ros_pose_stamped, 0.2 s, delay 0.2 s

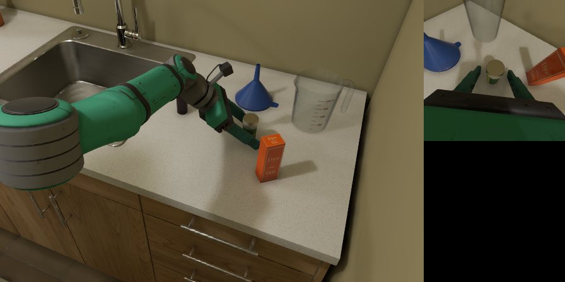R 657 588 29, 61 35 -71, 50 -86 0, 78. Camera 809 -103 678, -26 67 -70, 92 38 2
pose: {position: {x: 0.6569, y: 0.5879, z: 0.0291}, orientation: {x: -0.893, y: -0.241, z: -0.368, w: 0.099}}
gripper: {position: 0.0783}

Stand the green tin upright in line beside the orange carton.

pose: {position: {x: 0.6564, y: 0.5893, z: 0.0289}, orientation: {x: -0.892, y: -0.242, z: -0.368, w: 0.100}}
gripper: {position: 0.0003}
